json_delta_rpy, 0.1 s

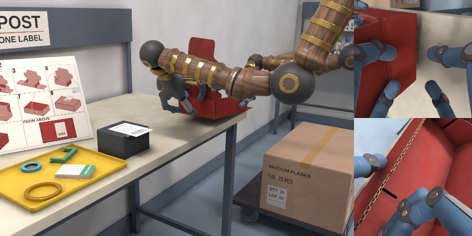R 638 -111 898, 3 87 -50, 100 -2 2, 149, tips 0 -63 178, -25 0 112, 3 106 177, 17 0 147. L 647 176 950, 1 -73 -69, -72 47 -51, 65, tips 0 42 179, 44 -2 180, 1 -42 179, -42 0 179. Base. Camera -37 1197 1264, 56 -78 -29, -81 -59 0

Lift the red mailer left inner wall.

{"right": {"position": {"x": 0.4, "y": 0.1, "z": -0.2}, "grip": 0.69}, "left": {"position": {"x": -0.3, "y": 9.0, "z": -1.9}, "rotation": {"roll": -0.5, "pitch": 0.0, "yaw": 0.1}, "grip": 0.35, "index": {"index_x": -1.0, "index_y": 0.8, "index_z": -0.1}}}
